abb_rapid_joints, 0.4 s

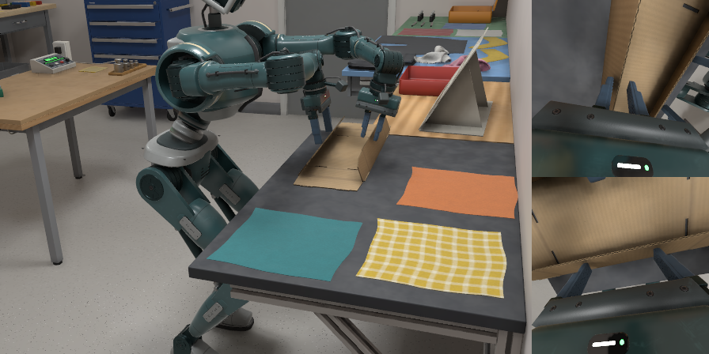R joints 99 17 -96 118 -94 85 -81, 353 -3 834, 18 0 -98, 3 -100 1, 110. L joints 94 8 -93 67 105 -95 -29, 486 3 840, -21 0 -98, -98 -2 21, 26. Torso joints 251. Base. Camera 809 -1572 1358, -35 86 -37, 93 36 -4
T_ROB_R: MoveAbsJ [98.9,16.9,-95.6,118.0,-94.3,85.4,-80.7], vmax, fine, tool0;
T_ROB_R: g_MoveTo 110.0;
T_ROB_L: MoveAbsJ [94.0,7.8,-93.2,67.2,105.2,-95.1,-29.2], vmax, fine, tool0;
T_ROB_L: g_MoveTo 25.5;
Set_torso [250.6];
Set_base [0.0,0.0,0.0];

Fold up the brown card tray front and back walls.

T_ROB_R: MoveAbsJ [98.6,16.6,-98.3,118.9,-101.3,84.1,-78.8], vmax, fine, tool0;
T_ROB_L: MoveAbsJ [92.1,7.6,-93.1,67.0,106.9,-96.6,-29.3], vmax, fine, tool0;
T_ROB_L: g_MoveTo 24.7;
